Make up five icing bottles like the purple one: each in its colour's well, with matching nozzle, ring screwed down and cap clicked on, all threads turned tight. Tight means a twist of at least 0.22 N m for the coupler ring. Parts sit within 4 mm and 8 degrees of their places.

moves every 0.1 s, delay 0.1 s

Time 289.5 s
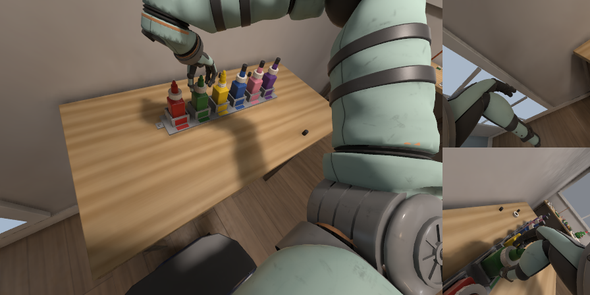C555 R495572352501600500554499584047t513510605i518569605m503569606e555504322 L377530240500600500577500436080t513510603i518411604m503410605e391519158

R502499500499448501500
R502499500500447500500t500503500i500497500m500497500
R502499500500448500500t500507499i500496499m500497499
R502498500499448501500t500502500i500498500
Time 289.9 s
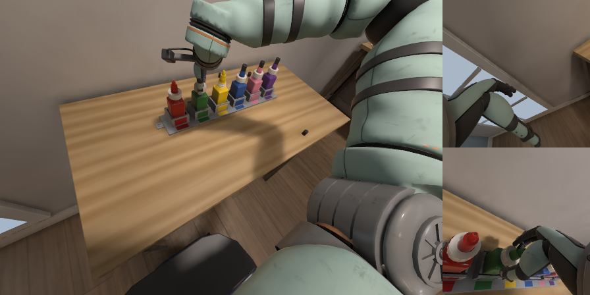C555 R495572352501600501476500597044t513511605i518568605m503568606e576510320 L377530240500600500577500436080t513510603i518411604m503410605e391519158

R502498500499448501500t500508499i500495499m500497499
R501498501499453501500t500499500i500501500m500500501
R501498502499472501500i500501500m500501500
Rm500501500
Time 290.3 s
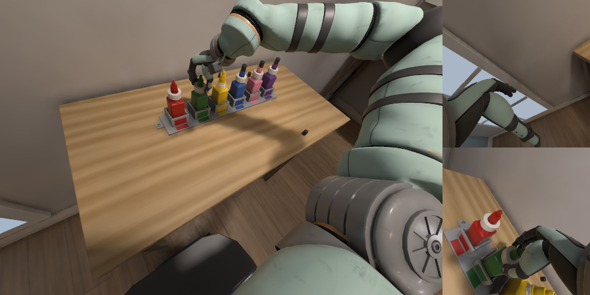C555 R495572352501600501418500557037t513516604i518565605m503566605e585515318 L377530240500600500577500436080t513510603i518411604m503410605e390519158

hold
Rt500503500i500497500m500497500
Rt500505500i500495500m500495500
hold
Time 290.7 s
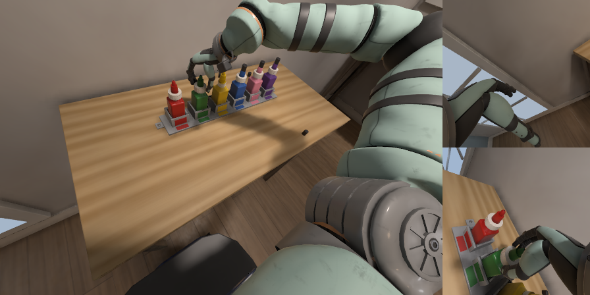C555 R496572352500600500416500554038t513515604i518565605m503565605e585515318 L377530240500600500577500436080t513510603i518411604m503410605e391519158

Rt500504500i500498500m500495500
Rt500499500i500501500m500495500
Rt500499500m500501500
Rt501512498i499492499m500497499
Rt502522494i499486497m500494498
